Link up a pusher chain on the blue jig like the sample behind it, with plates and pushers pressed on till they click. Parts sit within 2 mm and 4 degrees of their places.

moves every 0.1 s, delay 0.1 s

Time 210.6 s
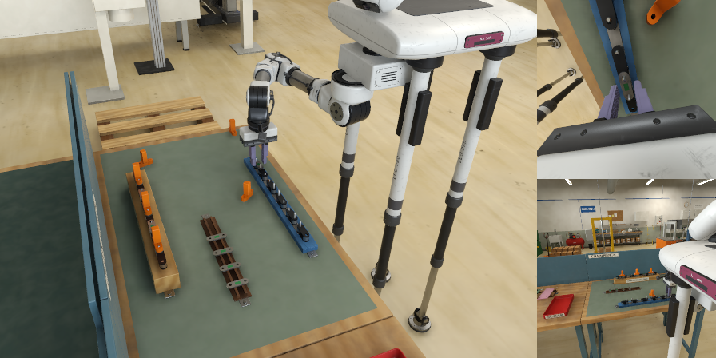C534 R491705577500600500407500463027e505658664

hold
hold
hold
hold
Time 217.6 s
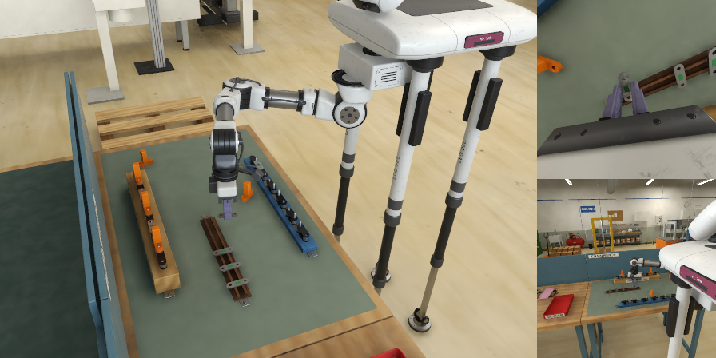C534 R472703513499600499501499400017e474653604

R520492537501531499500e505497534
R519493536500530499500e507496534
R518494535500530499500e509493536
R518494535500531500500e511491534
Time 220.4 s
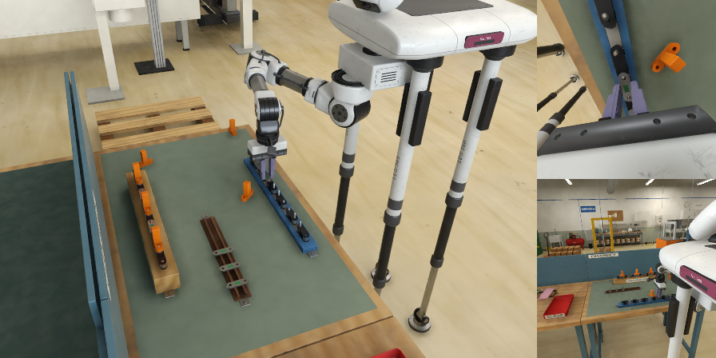C534 R498707559500600500407500464017e492650649

hold
hold
hold
hold
R500500500500500500510
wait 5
R500498500
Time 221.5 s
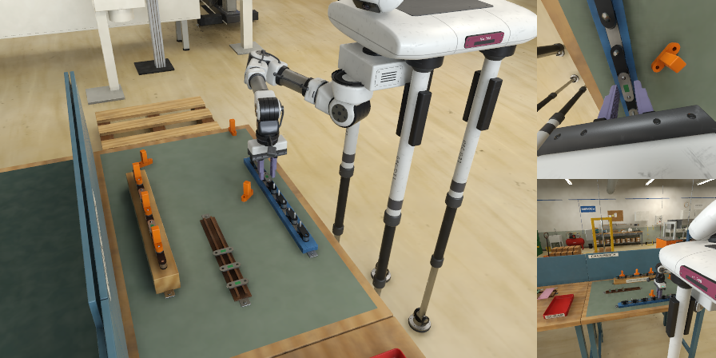C534 R498707559500600500407500464027e492650649

R500495500
R500495500500500500473
hold
hold
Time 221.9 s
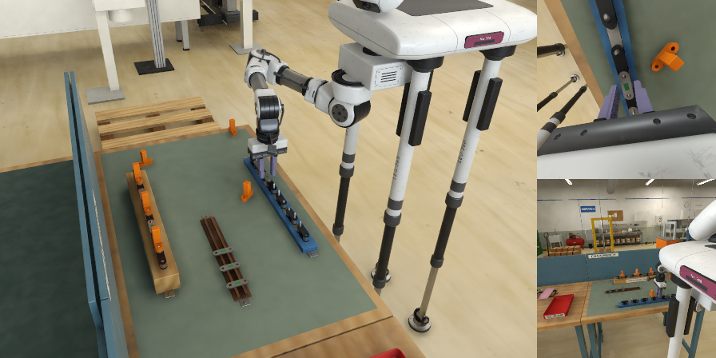C534 R498705559500600500407500464027e492650649

hold
hold
hold
hold
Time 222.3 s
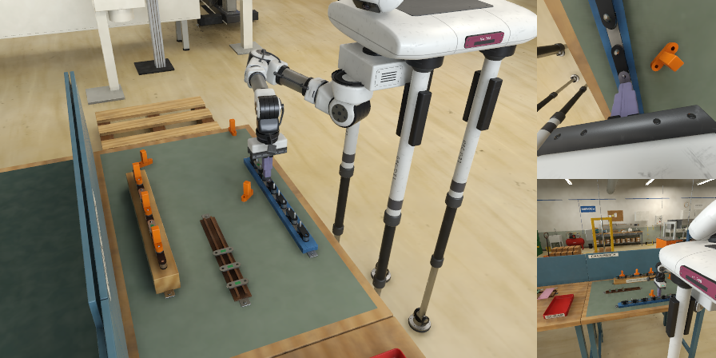C534 R498705559500600500407500464000e492650649

hold
R500502500
R500505500
R500508500
R500509500
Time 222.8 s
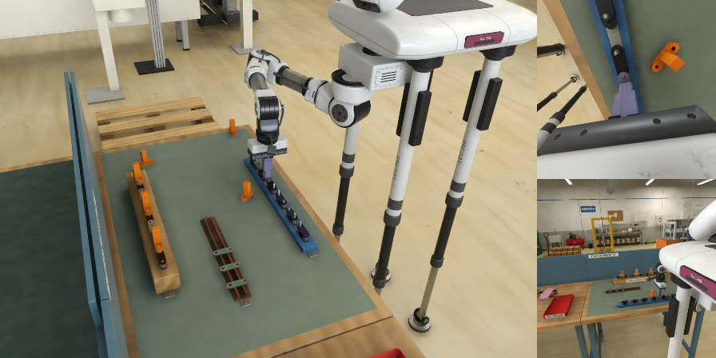C534 R498706559500600500407500464000e492650649

R500513500
R499515500
R499517500
hold
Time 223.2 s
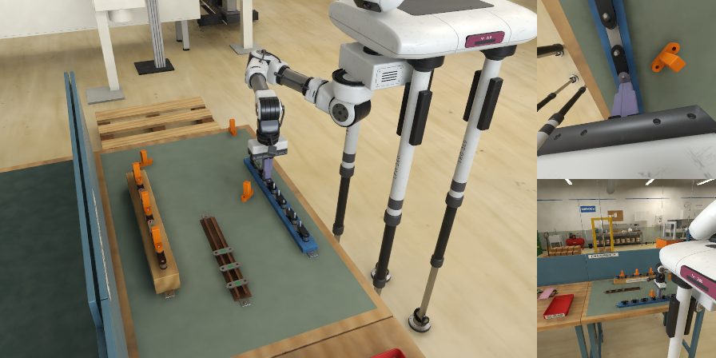C534 R498707559499600500407499464000e492650649

hold
R500512500
R500507500
R500502500
R499498498500499499500
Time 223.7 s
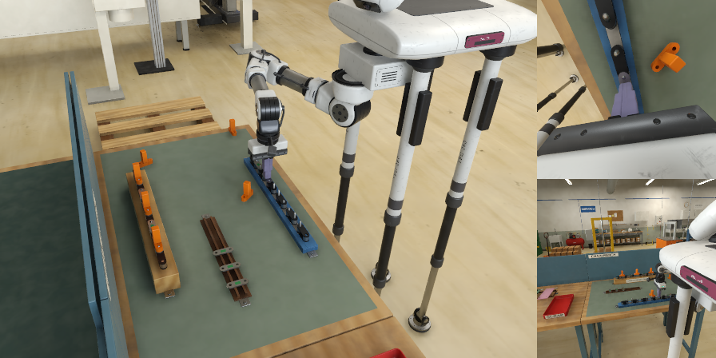C534 R498706559499600500407499464000e492650649

R496492491500497499500
R493486481500493500500
R488485465500485500500
R483488453500478500510
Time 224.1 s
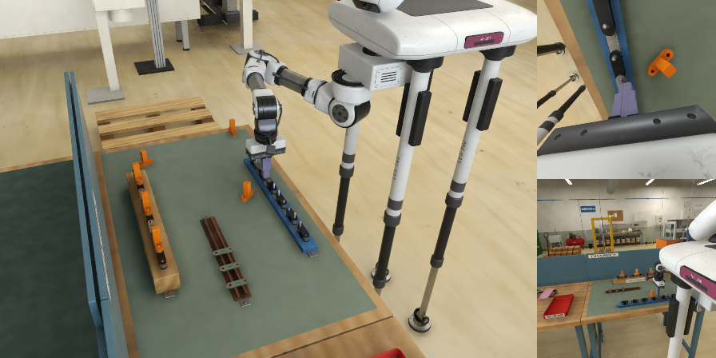C534 R496703554500600500410500457000e487648640

R481495449500473500500
R482500450500470500520
R483503453499469500500
R483505455499469501524
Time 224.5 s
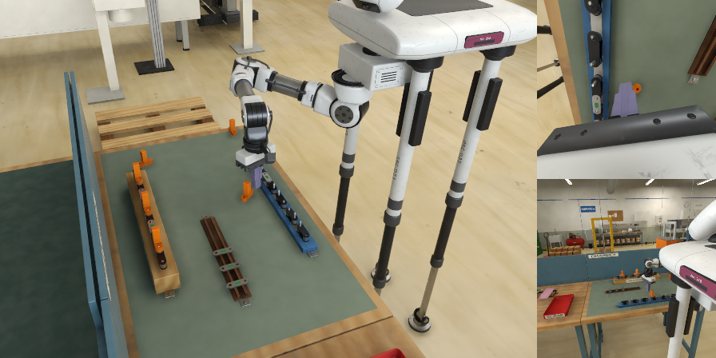C534 R488701533501600501433501425012e478649619

R484506457500470501500
R485506457500470500505
R484506457499469500500
R483506456499469500500
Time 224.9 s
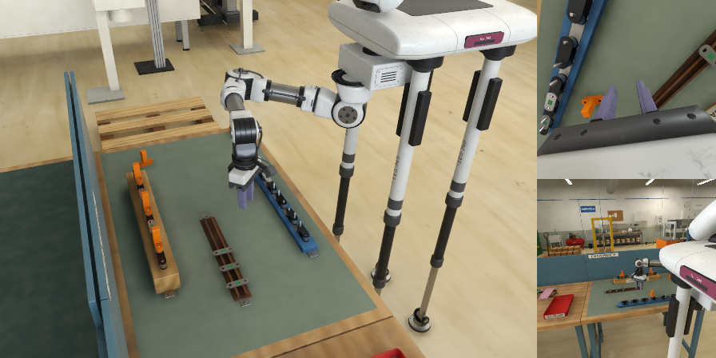C534 R482702517500600501466501406034e475651606

R483506454499469501500
R482506451500470501500
R482506451500473501500
R483506454499478500500
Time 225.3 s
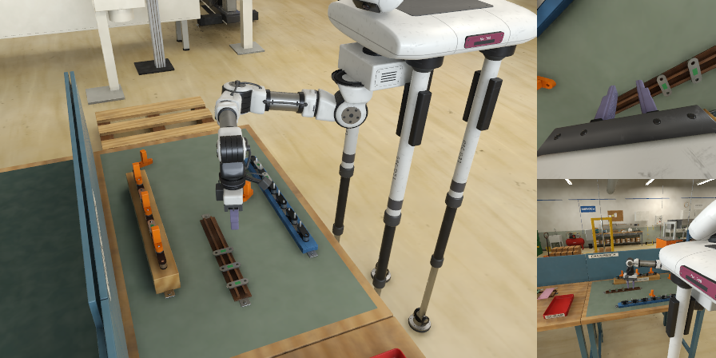C534 R473705495500600501515501401034e475654581

R487505465499485500500
R491503476499491500500
R495502488499495501500
hold
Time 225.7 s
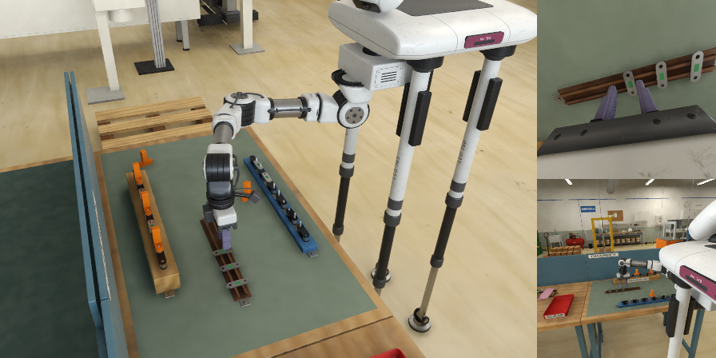C534 R469707482501600500535500406034e477656571

hold
R500500500500501500500
hold
hold
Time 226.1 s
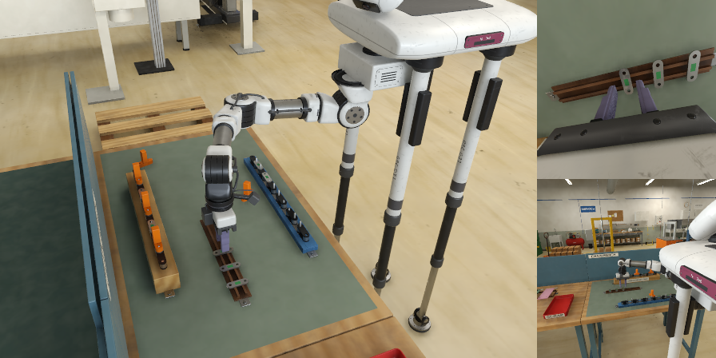C534 R468707482500600500535500406034e477656571

hold
R500507500500499500500
R500513500
R500515500
R500511500
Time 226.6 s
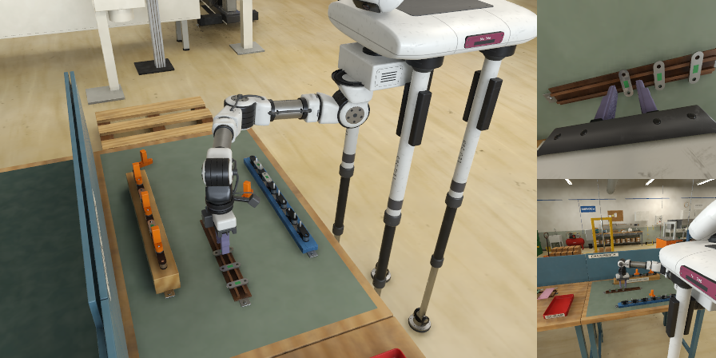C534 R468710482500600500536500407034e477657571

R500507500
R500504500
hold
hold
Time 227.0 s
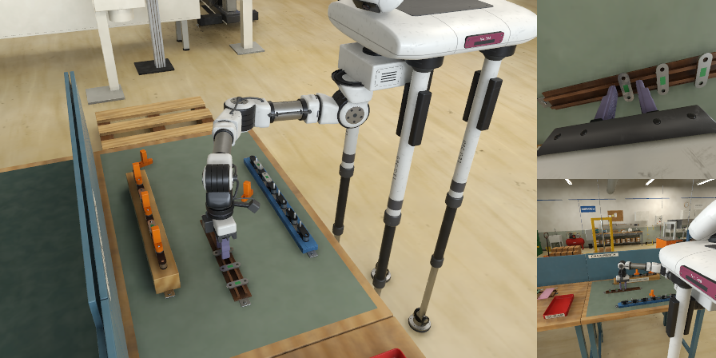C534 R468713482500600500536500407034e477658571

R500501500500500500466
hold
hold
hold
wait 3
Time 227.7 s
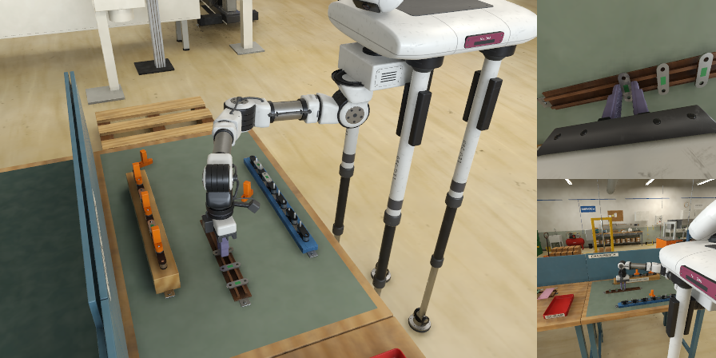C534 R468713482500600500536500407017e477658571

hold
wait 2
R504493506500503500500
R509485515500507500500
R515479528500515500500
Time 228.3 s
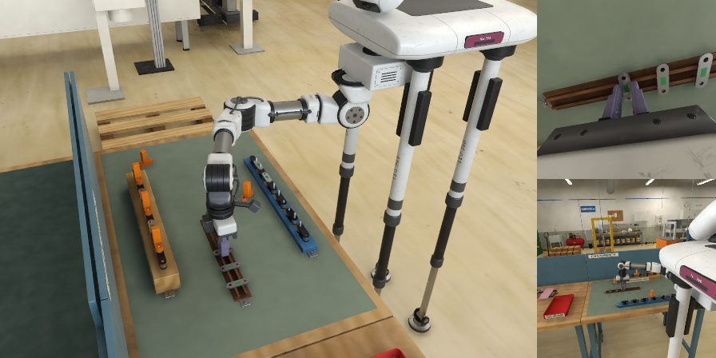C534 R469711483500600500533500406017e476657574

R521480537500523500500e493494537
R523486540500528500500e494496540
R523491539500529499500e497493535
R522493536501530499500e499492532
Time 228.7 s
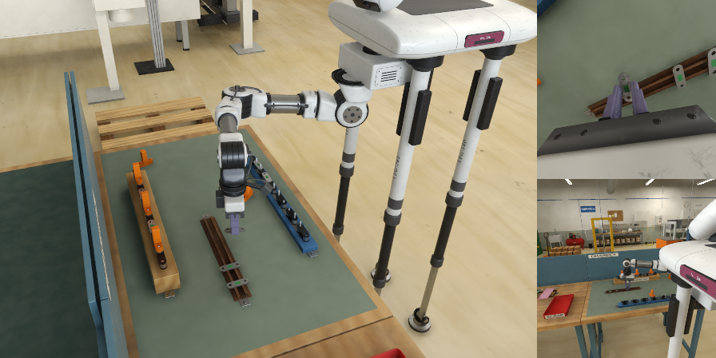C534 R477705496499600499506499400017e474655585

R520493534501530499500
R519494533500530499500
R519495533500531499500
R520495533500531500500
